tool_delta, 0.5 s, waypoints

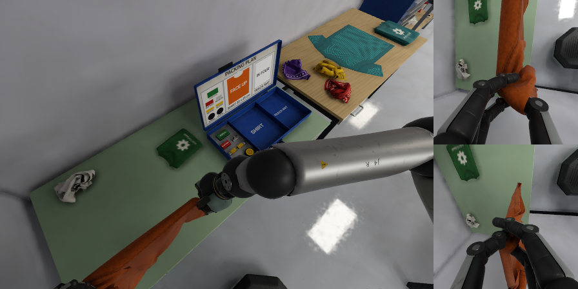R -23 553 161, -34 93 10, 60 30 -74, 0, tips 0 2 143, 23 -12 140, 0 18 150, -23 -6 142. L -286 547 -58, -1 92 39, 62 31 -72, 0, tips 0 0 141, 23 12 140, 0 -12 151, -23 12 140. Base. Camera 1053, 2 85 52, 100 -3 0

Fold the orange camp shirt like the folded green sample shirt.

R501499501500500500500t500519487i500500500m500475489r500498499 L500499501500500500500t500486491i500501500m500525489r500501499 B414520498
